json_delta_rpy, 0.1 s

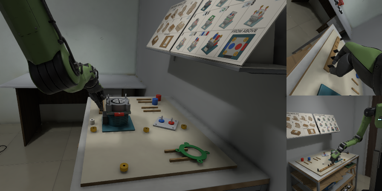R 453 -356 865, 3 -38 -92, 100 7 0, 5, tips 15 32 124, 15 61 126, 7 43 74, -10 40 66. Base. Camera -377 -450 1193, 95 -13 -30, -11 -99 7

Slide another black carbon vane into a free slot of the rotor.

{"arm": {"grip": 0.03, "thumb": {"thumb_x": 0.4, "thumb_y": 1.7, "thumb_z": 0.5}, "index": {"index_x": 0.6, "index_y": -3.9, "index_z": -0.1}}}
